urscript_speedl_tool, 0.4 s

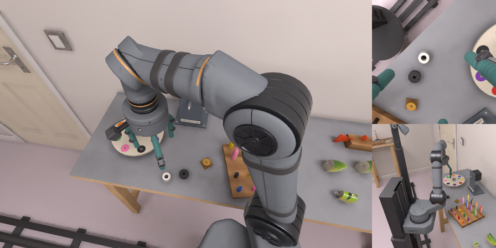R -89 488 278, 1 100 -1, -98 1 18, 113. Base. Camera 668, 0 79 61, 100 0 0

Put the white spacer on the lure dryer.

speedl(in_tool([0.053, -0.040, 0.222, 0.00, 0.00, -0.66]), a=5)
rq_move(145)
set_base([0.000, 0.000, 0.000])
